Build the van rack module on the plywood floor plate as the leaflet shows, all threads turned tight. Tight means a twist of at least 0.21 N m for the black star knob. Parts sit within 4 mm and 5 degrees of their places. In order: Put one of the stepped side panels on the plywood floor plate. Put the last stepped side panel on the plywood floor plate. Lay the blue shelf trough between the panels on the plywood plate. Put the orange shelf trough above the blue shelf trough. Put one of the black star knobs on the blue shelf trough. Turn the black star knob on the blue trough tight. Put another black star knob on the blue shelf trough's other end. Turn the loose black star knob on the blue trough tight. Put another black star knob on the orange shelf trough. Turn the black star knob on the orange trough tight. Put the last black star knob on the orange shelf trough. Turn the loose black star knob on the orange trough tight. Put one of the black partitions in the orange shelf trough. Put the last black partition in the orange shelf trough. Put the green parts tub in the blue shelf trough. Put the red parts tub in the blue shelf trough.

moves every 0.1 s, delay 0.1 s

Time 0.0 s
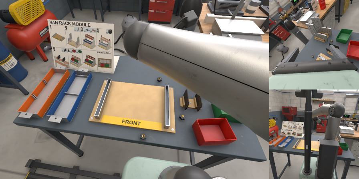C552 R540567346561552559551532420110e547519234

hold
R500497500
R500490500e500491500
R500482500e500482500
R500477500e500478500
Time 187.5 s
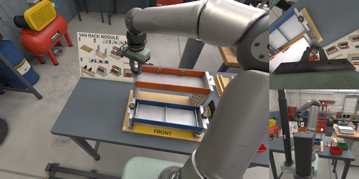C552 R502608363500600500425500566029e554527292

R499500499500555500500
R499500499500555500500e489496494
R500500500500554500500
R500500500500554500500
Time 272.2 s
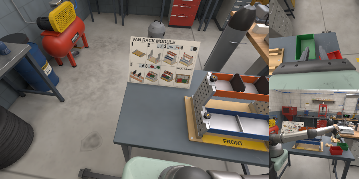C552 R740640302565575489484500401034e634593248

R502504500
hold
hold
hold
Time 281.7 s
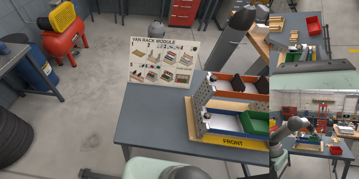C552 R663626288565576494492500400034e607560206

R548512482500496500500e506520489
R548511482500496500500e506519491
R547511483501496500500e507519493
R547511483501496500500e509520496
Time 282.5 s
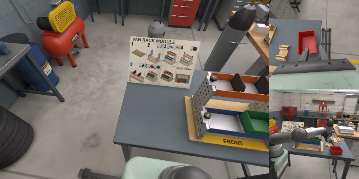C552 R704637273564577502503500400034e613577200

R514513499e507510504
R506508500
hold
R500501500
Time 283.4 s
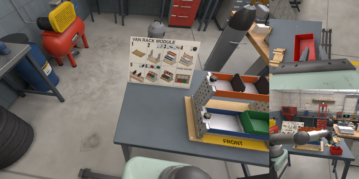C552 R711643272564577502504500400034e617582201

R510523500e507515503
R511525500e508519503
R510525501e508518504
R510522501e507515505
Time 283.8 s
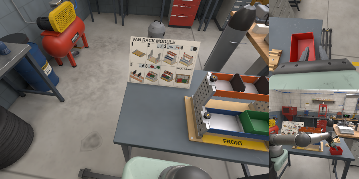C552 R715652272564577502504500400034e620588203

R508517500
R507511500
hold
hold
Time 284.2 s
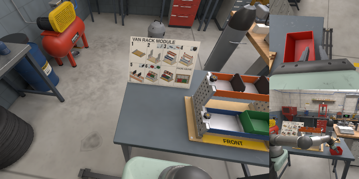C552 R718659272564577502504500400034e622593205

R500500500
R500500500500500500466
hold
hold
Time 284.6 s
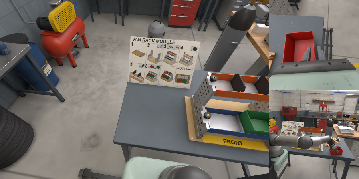C552 R719660272564577502504500400007e622593205

hold
R500497500
R500491500
R500481500e497491499
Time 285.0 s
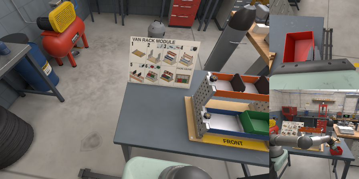C552 R719659272564577502504500400002e622593205

R500471500e496487499
R500462500e495482500
R500456500e494478501
R500453500e493477502
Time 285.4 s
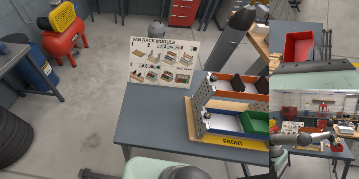C552 R719645272564577502504500400002e621587205

R500452500e493478503
R500453500e493480503
R500455500e494481504
R500461500e495484505
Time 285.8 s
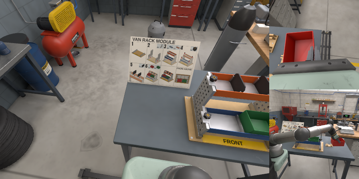C552 R719624272564577502504500400002e618578206

R500471501
R501483500
hold
R500499500
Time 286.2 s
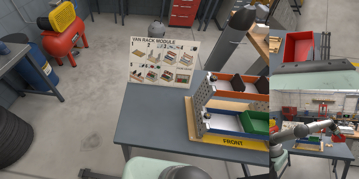C552 R719613272564577502504500400002e616572208

hold
hold
B500504500
B500516500
B500532500
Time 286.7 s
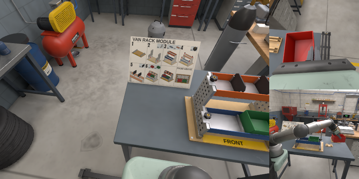C552 R718614272564577502504500400002e616572208

B500544500
B500547500
B501542500
B501529500
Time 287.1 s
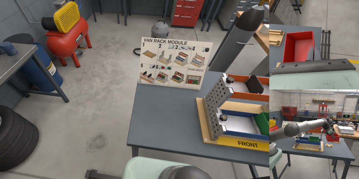C552 R719613272564577502504500400002e619572208

B499512500
hold
hold
hold
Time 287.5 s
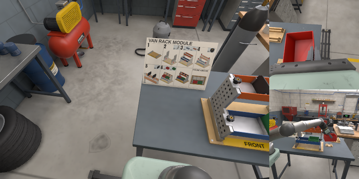C552 R719614272564577502504500400002e615572208

hold
hold
hold
hold
hold
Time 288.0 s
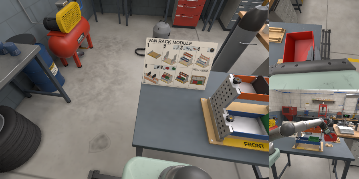C552 R719613272564577502504500400002e616572208

R492497503
R482494506500501500500
R469490509500502500500e488484495
R459487512500503500500e484481494
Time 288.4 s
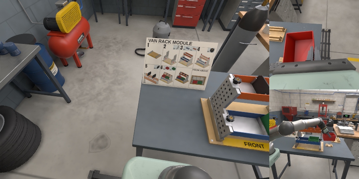C552 R713612274564577501503500400002e614570208

R452484514500503500500e482478495
R450484515500503501500e481476497
R450484515501503501500e480476500
R449484516501503500500e480477502
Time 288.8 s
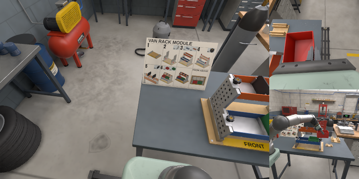C552 R693605280564576499498500400002e606560205

R449484516500504500500e481477504
R450484516500504501500e482478506
R449484516500503501500e482479506
R449483515500503500500e482480507
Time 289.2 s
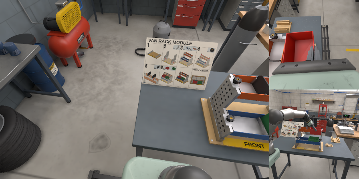C552 R670598287564576495493500400002e598550207

R449483515500503500500e483480509
R449484516500503501500e484482510
R450487516500504501500
R453493515
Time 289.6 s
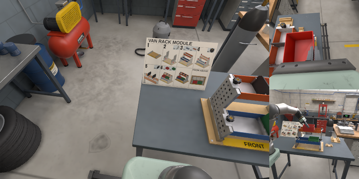C552 R648591294564576492488500401002e590541210

R461507512501502500500
R471522509501502500500
R484538506
R493548503500501501500
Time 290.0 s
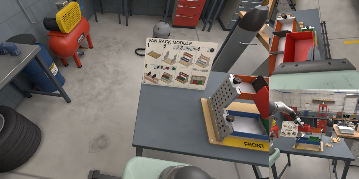C552 R633597299564576491485500401002e586536215

R498550500
R499547500
R499536501
R499524500
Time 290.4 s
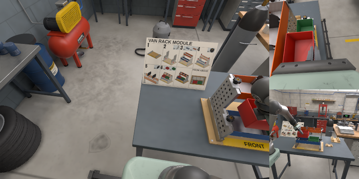C552 R632618299564577490484500401002e590536222

R500512500
R500504500
hold
R500500500
hold
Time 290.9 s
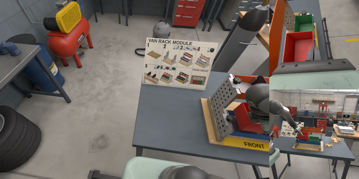C552 R632623299563577490484500401002e592536225

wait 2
R500502500
R500506500
R500511500
R500514500
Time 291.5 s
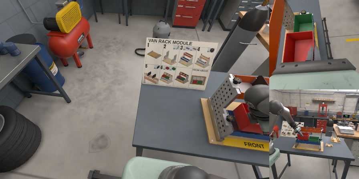C552 R632625299563577490484500401002e593537226

R499516500
R499517500e511506507
R500517500e512507506
R500515500e510506506
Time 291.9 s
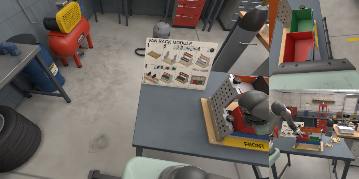C552 R632632299564577490484500401002e597538229

R500511500
R500508500
R500504500
hold
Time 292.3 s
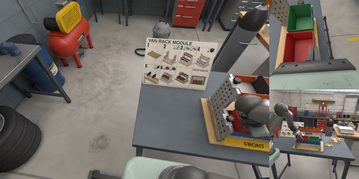C552 R632637299564577490484500401002e600540231

hold
R500501500500500500522
hold
R500501500
hold
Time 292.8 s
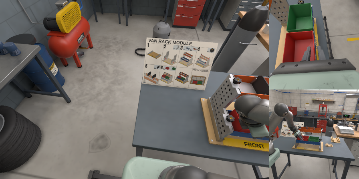C552 R632637299563577490484500401024e600540231

R499497500
R496491501
R493482501
R490474501e482490491
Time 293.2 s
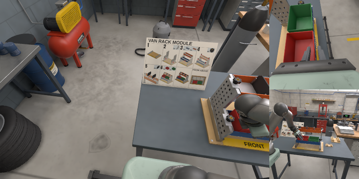C552 R631635300564577490484500401024e599539231

R487468502500500500535e481491488
R486465502e481491487
R485462502e484493486
R485460502
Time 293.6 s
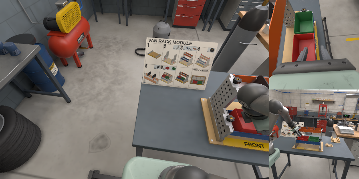C552 R626622300564577490484500401059e591535226

R486459502
R487460502
R489466502
R491475502
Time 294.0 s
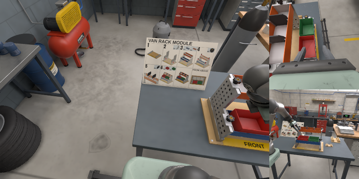C552 R620604301564577490485500401059e586534220

R495485501
R499494500
R500499500
hold
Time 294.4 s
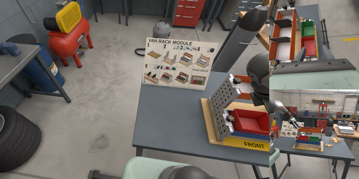C552 R617597302564577490484500401059e585534219

hold
hold
hold
hold
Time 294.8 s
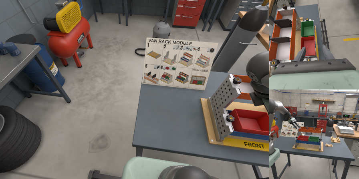C552 R617597302564577490484500401059e585534219

hold
hold
hold
hold
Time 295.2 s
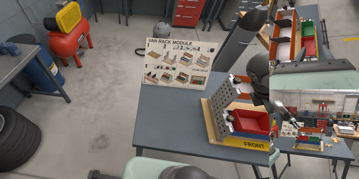C552 R617597302564577490484500401059e585534219

done
